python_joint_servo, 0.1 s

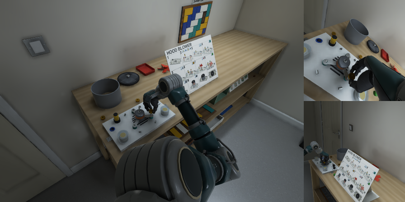R joints -38 22 81 115 54 -85 -8, 124 -591 956, -4 4 -100, 76 -65 -6, 16, tips 15 30 124, 24 62 126, 6 60 124, -10 43 56, -22 42 51. Torso joints 761. Base. Head -83 43. Camera 59 -88 1488, 9 -73 -68, -99 -12 0
arm.servo_j([-0.668, 0.379, 1.407, 2.009, 0.940, -1.490, -0.144])
arm.gripper.move(0.016)
arm.move_thumb(0.015, 0.030, 0.124)
arm.move_index(0.024, 0.062, 0.126)
arm.move_middle(0.006, 0.060, 0.124)
arm.move_ring(-0.010, 0.043, 0.056)
arm.move_little(-0.022, 0.042, 0.051)
torso.move(0.761)
base.move(0.000, 0.000, 0.000)
head.move(-1.449, 0.747)

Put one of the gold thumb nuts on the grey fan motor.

arm.servo_j([-0.669, 0.386, 1.399, 1.996, 0.939, -1.495, -0.142])
arm.gripper.move(0.001)
arm.move_thumb(0.017, 0.043, 0.120)
arm.move_index(0.022, 0.052, 0.123)
arm.move_middle(0.006, 0.056, 0.123)
arm.move_ring(-0.011, 0.043, 0.055)
head.move(-1.448, 0.747)
